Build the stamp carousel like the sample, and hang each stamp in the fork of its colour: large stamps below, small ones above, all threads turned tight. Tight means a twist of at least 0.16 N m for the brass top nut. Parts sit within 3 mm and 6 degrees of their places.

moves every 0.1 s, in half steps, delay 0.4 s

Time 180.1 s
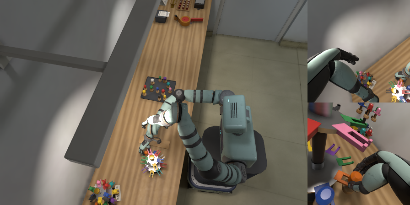C560 R466847348513594470411498454020t512522604i518554605m503556605e526794430 L489715342500600500599500489080t513510603i518411604m503410605e545721295

R525498504500532500500
R525498506500534500500
R523496507500536500500
R523496505499538498500
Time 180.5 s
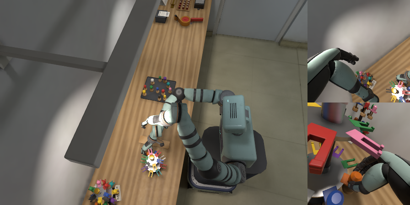C560 R470847347509594468406498466020t512522604i518554605m503556605e526789430 L489715341500600500599500489080t513510603i518411604m503410605e545721296

R525498504499538498500
R526498502500536500500
R525498500500536500500
R525500498500536500500
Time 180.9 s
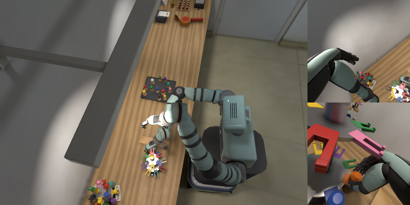C560 R475847348500594467400498492020t512522604i518554605m503556605e526788431 L489715342500600500599500489080t513510603i518411604m503410605e545721296

R522504497501534502500
R520506497500526500500
R514504497500518500500e499496477
R508502499
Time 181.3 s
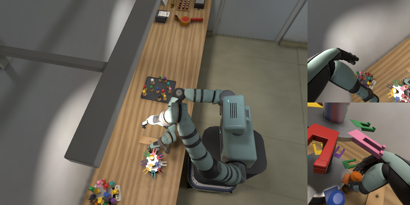C560 R479847348491594467402498520020t512522604i518554605m503556605e525787428 L489715342500600500599500489080t513510603i518411604m503410605e545721296

R504498501
hold
hold
R503498501500502500500t501508498i499494498
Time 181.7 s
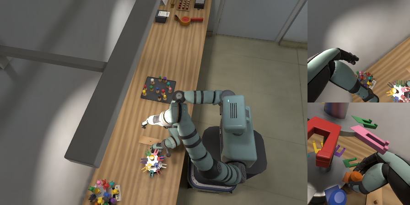C560 R482849348485594470407497537020t512522604i518554605m503556605e525787422 L489715341500600500599500489080t513510603i518411604m503410605e545721296

Rt500503500i500498500m500499500
R502496499t500499500i500501500m500501500
Rt500499500i500501500m500502500
Rt500499500i500502500m500502500
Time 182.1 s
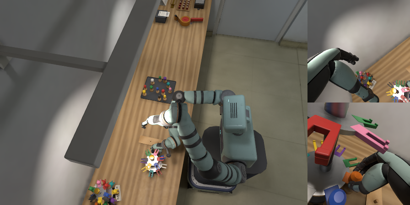C560 R482849348485594470407497537020t512522604i518554605m503556605e525787422 L489715342500600500599500489080t513510603i518411604m503410605e545721296

Rt500498500i500503500m500503500
Rt500495500i500507500m500506500
R503496503t501495500i500507500m500506500
R506486519
